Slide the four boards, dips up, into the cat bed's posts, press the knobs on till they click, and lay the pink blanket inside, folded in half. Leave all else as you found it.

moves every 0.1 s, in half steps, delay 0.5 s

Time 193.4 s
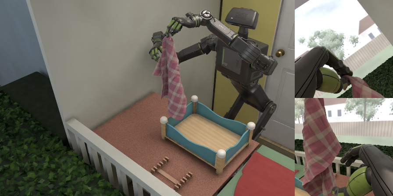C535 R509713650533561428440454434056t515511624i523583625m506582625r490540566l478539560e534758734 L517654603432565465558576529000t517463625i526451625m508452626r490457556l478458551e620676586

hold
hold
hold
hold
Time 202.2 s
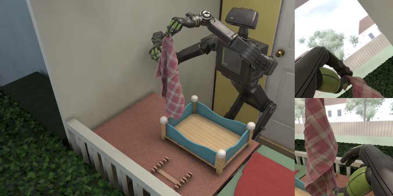C535 R509713650533561428440454434056t515511624i523583625m506582625r490540566l478539560e534758734 L517654603432565465558576529000t517463625i526451625m508452626r490457556l478458551e620676586

R508496495498498496500t500505500i500498500m500498500l500500499 L521498492500516500500
R509496491497496492500t500502500i500497500m500498500l501500500 L529500488502524502500
R511496489497496490500t500506500i500497500m500497500r500500499l501500499 L535500487502530502500
R513494489497496488500t500499500i500499500m500499500r500501500l501500500 L537500487500534502500
R515494491497496486500t500499500 L537498487500534502500
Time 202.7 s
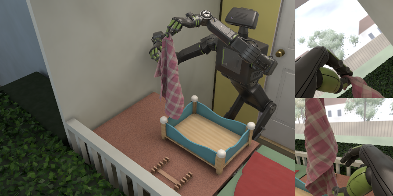C535 R509713650533561428440454434056t515511625i523582625m506582625r490540566l478539560e534758734 L517654603432565465558576529000t517463625i526451625m508452626r490457556l478458551e621677585

R515494491497496486500r500500501l500500501 L535498487502534500500
R515494489497496486500 L533498489502534500500
R515494489497494486500 L535500489500534502500e532530467
R515494489495494486500 L535500487500534502500
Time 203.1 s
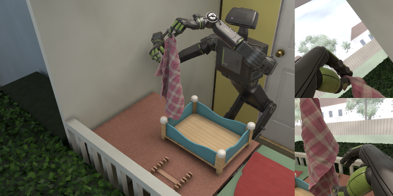C535 R510713648539557427439457434047t515517625i523579625m506579625r490540566l479539559e534759732 L523654602426564479562577518000t517463625i526451625m508452626r490457556l478458551e628682574

R515494489495496486500 L535498487502534502500
R513494489497496486500 L533500487502534502500
R513496489497494486500 L533500489500534502500
R513496489497494486500 L531500490500532502500
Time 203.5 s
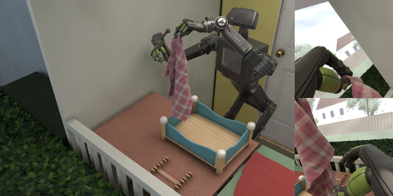C535 R513712646547551428437462433050t515515625i523579625m506579625r490540566l479539560e534760730 L530654600423564499564577503000t517463625i526451625m508452626r490457556l478458551e635689566

R515494489497496484500 L533500489500534500500
R515494491495496484500 L533500489500534500500
R515496491495496486500 L531500492500534502500
R513496491497494486500 L531500492500534502500
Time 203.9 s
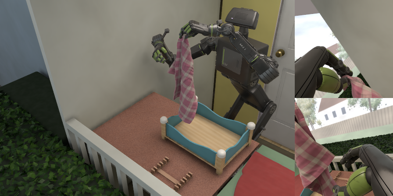C535 R516711643554543428436467431050t515514625i523579625m506579625r490540567l479539560e534761727 L537655598424563519561578487000t517463625i526451625m508452626r490457556l478458551e638696562

R515494489497494486500 L529500492500534500500
R515494489495496486500 L530500494502534500500
R515496491495496486500 L532500494502534502500i495511495
R513496491497496486500 L531500492500534502500e483498509
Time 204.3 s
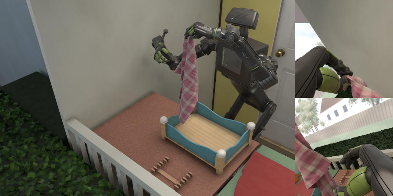C535 R519710640562534429435472430050t515514625i523579625m506579625r490540567l479539560e535763725 L544655596431562537555579473000t517463625i526451625m508452626r490457556l478458551e636703560

R513494491497496488500 L532500494500532502500
R511496493497496488500 L530500494500532502500
R510498495497496490500 L526500494500528500500
R506496498 L518498497500520500500
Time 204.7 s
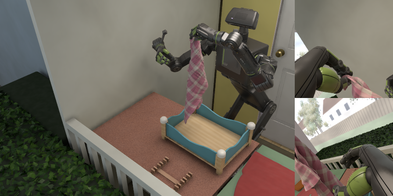C535 R522709638567526431435477428050t515514625i523579625m506579625r490540567l479539560e536765723 L550655595442560554546580461000t517463625i526451625m508452626r490457556l478458551e631705561

R504496500 L512498501500512500500
R504496502500500500500
hold
R502498500
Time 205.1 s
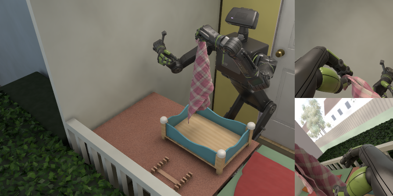C535 R524708636571518432435482426050t515514625i523579625m506579625r490540567l479539560e537766721 L557655593455559567534581451000t517463625i526451625m508452626r490457556l478458551e628704564

hold
hold
R500498504
L500498504
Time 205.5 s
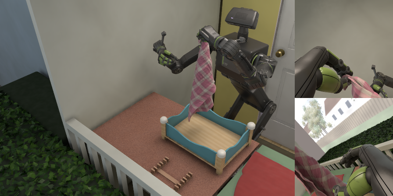C535 R525708636572517433435482426050t515514625i523579625m506579625r490540567l479539560e537766720 L559655593460559570530581449000t517463625i526451625m508452626r490457556l478458551e626703565

hold
hold
hold
hold
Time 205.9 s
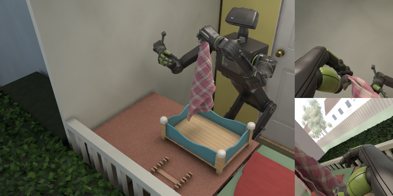C535 R525708635572517433435482426050t515514625i523579625m506579625r490540567l479539560e537766720 L559655593460559570530581449000t517463625i526451625m508452626r490457556l478458551e626703565

hold
hold
hold
hold
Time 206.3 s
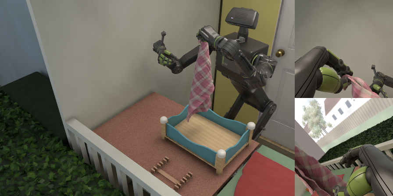C535 R524708636572517433435482426050t515514625i523579625m506579625r490540567l479539560e537766720 L558655593460559570530581449000t517463625i526451625m508452626r490457556l478458551e626703565

hold
hold
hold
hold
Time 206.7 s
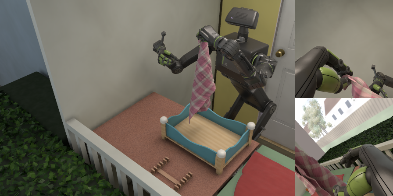C535 R524708636572517433435482426050t515514625i523579625m506579625r490540567l479539560e537766720 L559655593460559570530581449000t517463625i526451625m508452626r490457556l478458551e626703565

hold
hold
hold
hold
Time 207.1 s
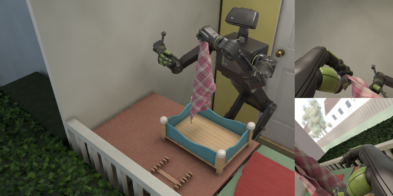C535 R524708636572517433435482426050t515514625i523579625m506579625r490540567l479539560e537766720 L559655593460559570530581449000t517463625i526451625m508452626r490457556l478458551e626703565

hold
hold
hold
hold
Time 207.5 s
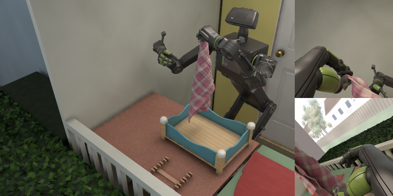C535 R524708636572517433435482426050t515514625i523579625m506579625r490540567l479539560e537766720 L559655593460559570530581449000t517463625i526451625m508452626r490457556l478458551e626703565

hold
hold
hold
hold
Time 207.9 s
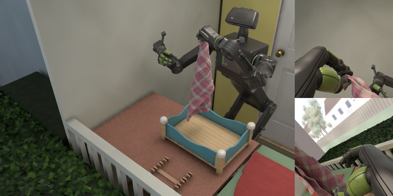C535 R524708636572517433435482426050t515514625i523579625m506579625r490540567l479539560e537766720 L559655593460559570530581449000t517463625i526451625m508452626r490457556l478458551e626703565

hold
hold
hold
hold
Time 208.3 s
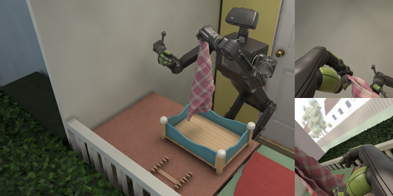C535 R524708636572517433435482426050t515514625i523579625m506579625r490540567l479539560e537766720 L559655593460559570530581449000t517463625i526451625m508452626r490457556l478458551e626703565

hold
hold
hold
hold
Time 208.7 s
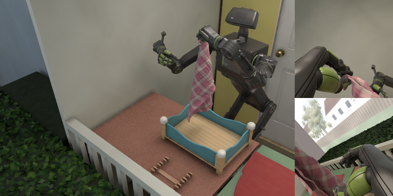C535 R524708636572517433435482426050t515514625i523579625m506579625r490540567l479539560e537766720 L559655593460559570530581449000t517463625i526451625m508452626r490457556l478458551e626703565

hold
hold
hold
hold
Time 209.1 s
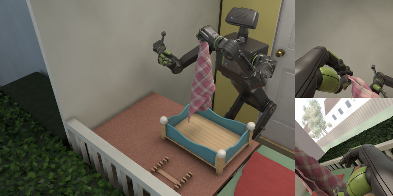C535 R524708636572517433435482426050t515514625i523579625m506579625r490540567l479539560e537766720 L559655593460559570530581449000t517463625i526451625m508452626r490457556l478458551e626703565

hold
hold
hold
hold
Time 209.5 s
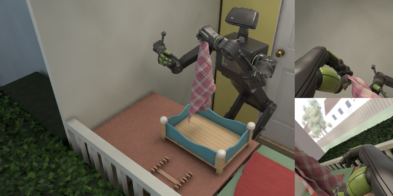C535 R524708636572517433435482426050t515514625i523579625m506579625r490540567l479539560e537766720 L559655593460559570530581449000t517463625i526451625m508452626r490457556l478458551e626703565

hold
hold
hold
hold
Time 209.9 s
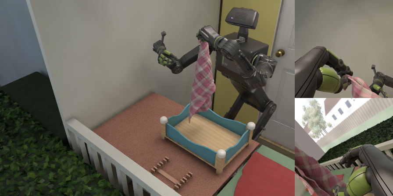C535 R524708636572517433435482426050t515514625i523579625m506579625r490540567l479539560e537766720 L559655593460559570530581449000t517463625i526451625m508452626r490457556l478458551e626703565

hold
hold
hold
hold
